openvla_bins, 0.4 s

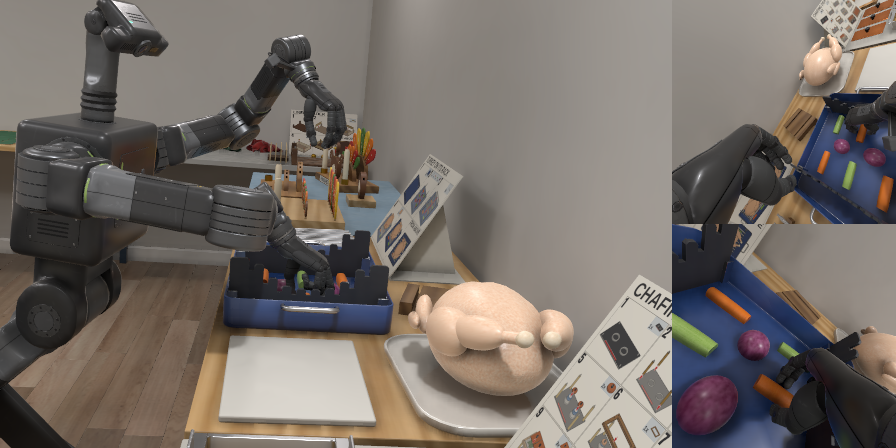R -61 155 1486, -7 98 21, 99 5 10, 30, tips 15 24 124, 24 69 126, 7 69 126, -10 41 66, -22 39 59. L -36 -187 1639, -8 97 21, -87 -17 47, 15, tips 15 -32 124, 21 -62 126, 4 -62 126, -12 -63 121, -28 -65 109. Base. Camera 1349, 8 -97 -21

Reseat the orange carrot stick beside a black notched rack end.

128 128 128 128 128 128 6 128 128 128 127 127 128 128 127 128 128 128 128 128 128 128 128 128 128 128 128 128 40 128 128 128 128 128 128 128 128 128 128 128 128 128 128 128 128 128 128
